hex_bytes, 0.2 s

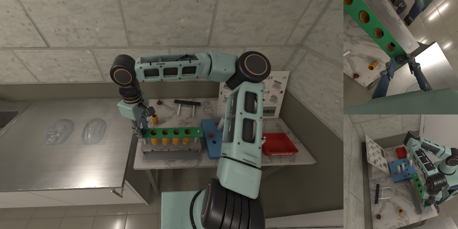R -132 455 329, 0 100 0, -39 0 -92, 37. Base. Camera 647, 0 74 68, 100 0 0

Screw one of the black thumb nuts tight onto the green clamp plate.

8008018057FF7FE814BB0800800800
